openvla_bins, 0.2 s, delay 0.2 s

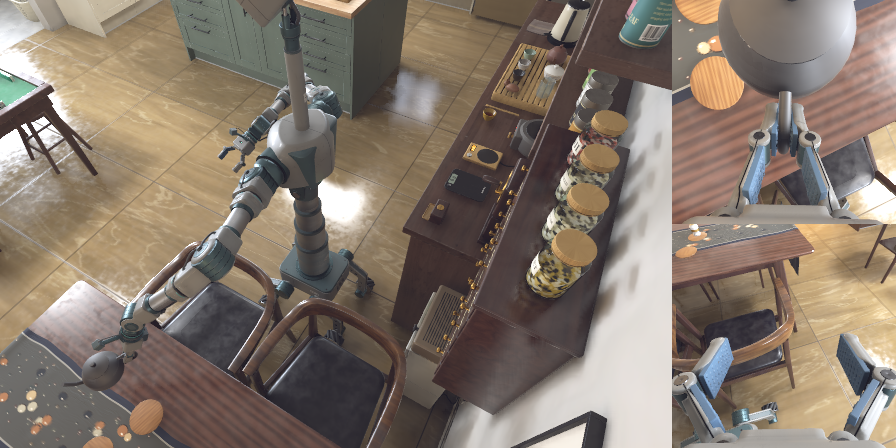R -454 -246 1705, -66 75 -3, -68 -58 45, 96. L -679 429 1334, -40 71 58, -51 -69 51, 8. Base. Camera 2268, -1 -59 -81

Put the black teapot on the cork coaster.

128 128 128 128 128 128 254 142 144 127 127 123 123 1 128 128 128
